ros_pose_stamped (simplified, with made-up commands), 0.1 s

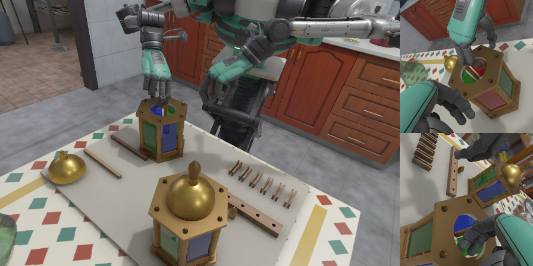R 481 -153 159, 13 -13 -98, 60 80 -2, 39, tips 15 20 124, 24 73 125, 7 73 125, -10 40 63, -22 40 58. L 459 27 202, 0 -2 -100, -56 83 -1, 30, tips 15 -24 124, 24 -69 125, 6 -70 125, -10 -40 66, -21 -39 59. Base. Camera 1015 194 515, -75 -28 -60, -41 91 10
right_pose: {position: {x: 0.4813, y: -0.1532, z: 0.1590}, orientation: {x: 0.315, y: 0.944, z: -0.041, w: 0.084}}
right_gripper: {position: 0.0385}
right_thumb: {thumb_x: 0.0149, thumb_y: 0.0197, thumb_z: 0.1240}
right_index: {index_x: 0.0239, index_y: 0.0731, index_z: 0.1250}
right_middle: {middle_x: 0.0066, middle_y: 0.0732, middle_z: 0.1251}
right_ring: {ring_x: -0.0100, ring_y: 0.0404, ring_z: 0.0634}
right_little: {little_x: -0.0219, little_y: 0.0397, little_z: 0.0577}
left_pose: {position: {x: 0.4589, y: 0.0268, z: 0.2023}, orientation: {x: 0.294, y: -0.956, z: 0.007, w: 0.004}}
left_gripper: {position: 0.0303}
left_thumb: {thumb_x: 0.0145, thumb_y: -0.0242, thumb_z: 0.1241}
left_index: {index_x: 0.0238, index_y: -0.0694, index_z: 0.1254}
left_middle: {middle_x: 0.0065, middle_y: -0.0695, middle_z: 0.1251}
left_ring: {ring_x: -0.0097, ring_y: -0.0404, ring_z: 0.0660}
left_little: {little_x: -0.0211, little_y: -0.0393, little_z: 0.0593}
base: {forward: 0.0000, left: 0.0000, turn_left: 0.000}

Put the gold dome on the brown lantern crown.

right_pose: {position: {x: 0.4833, y: -0.1541, z: 0.1856}, orientation: {x: 0.315, y: 0.944, z: -0.041, w: 0.084}}
right_gripper: {position: 0.0383}
right_thumb: {thumb_x: 0.0146, thumb_y: 0.0200, thumb_z: 0.1240}
right_index: {index_x: 0.0239, index_y: 0.0732, index_z: 0.1249}
right_middle: {middle_x: 0.0066, middle_y: 0.0733, middle_z: 0.1251}
right_ring: {ring_x: -0.0100, ring_y: 0.0404, ring_z: 0.0654}
right_little: {little_x: -0.0215, little_y: 0.0394, little_z: 0.0586}
left_pose: {position: {x: 0.4589, y: 0.0269, z: 0.2023}, orientation: {x: 0.294, y: -0.956, z: 0.007, w: 0.004}}
left_gripper: {position: 0.0301}
left_thumb: {thumb_x: 0.0146, thumb_y: -0.0248, thumb_z: 0.1241}
left_middle: {middle_x: 0.0064, middle_y: -0.0696, middle_z: 0.1250}
left_ring: {ring_x: -0.0097, ring_y: -0.0404, ring_z: 0.0656}
left_little: {little_x: -0.0215, little_y: -0.0393, little_z: 0.0590}
base: {forward: 0.0001, left: 0.0000, turn_left: 0.000}
